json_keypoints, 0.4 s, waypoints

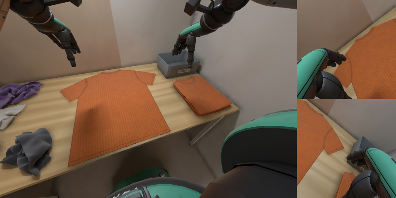R 449 -304 332, -1 1 -100, 100 0 -1, 96, tips 15 -12 123, 21 106 124, 4 106 125, -13 107 122, -28 104 102. L 577 105 335, -1 0 -100, -100 0 1, 96, tips 15 12 123, 21 -106 124, 4 -106 125, -12 -107 122, -28 -104 102. Base. Head -20 43. Camera 119 -29 523, 62 -25 -74, -34 -94 3
{"right": {"points": [449.7, -305.1, 452.4, 390.6, -304.4, 333.0, 506.6, -304.5, 331.9], "thumb": [14.9, -12.0, 123.1], "index": [21.1, 105.6, 124.2], "middle": [3.9, 106.3, 125.3], "ring": [-12.5, 106.7, 121.6], "little": [-28.2, 104.4, 102.2]}, "left": {"points": [579.0, 105.3, 455.3, 519.4, 105.6, 336.0, 635.4, 105.4, 334.5], "thumb": [15.1, 12.0, 123.1], "index": [21.1, -105.7, 124.2], "middle": [4.0, -106.2, 125.3], "ring": [-12.5, -106.9, 121.6], "little": [-28.1, -104.4, 102.2]}, "base": [0.0, 0.0, 0.000], "head": [-0.351, 0.749]}

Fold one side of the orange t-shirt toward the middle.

{"right": {"points": [448.4, -305.3, 356.9, 389.2, -304.8, 237.5, 505.2, -304.8, 236.3]}, "left": {"points": [578.7, 105.3, 360.8, 519.1, 105.7, 241.6, 635.1, 105.5, 240.1]}, "base": [0.0, -0.2, 0.000]}
